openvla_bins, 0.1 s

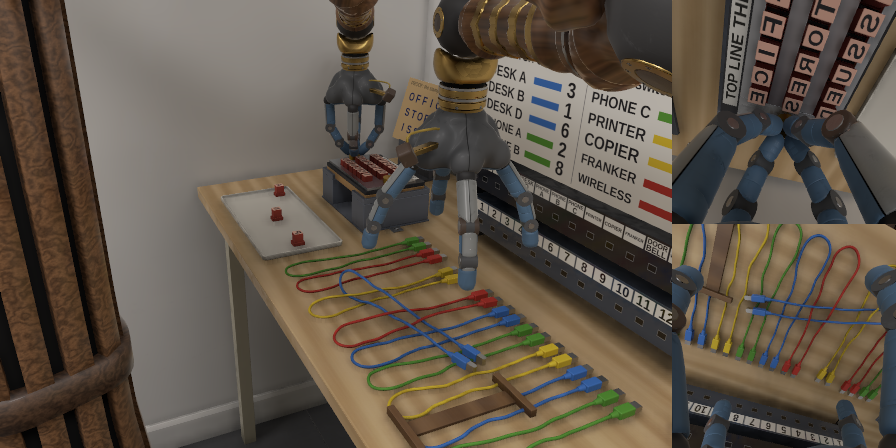R 157 17 849, 0 91 42, -2 -42 91, 195, tips 0 -110 179, 110 0 179, 0 110 179, -110 0 179. L 42 -174 1405, 1 89 46, -10 46 -88, 6, tips 0 13 178, 15 -1 179, 0 -13 178, -14 -1 178. Camera 550, 0 -91 -42

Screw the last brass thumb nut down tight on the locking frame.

128 128 128 128 128 128 255 128 128 128 128 128 128 128 128 128 128 128 128 128 128 128 128 162 143 0 128 128 128 128 128 128 128 128 128 128 128 128
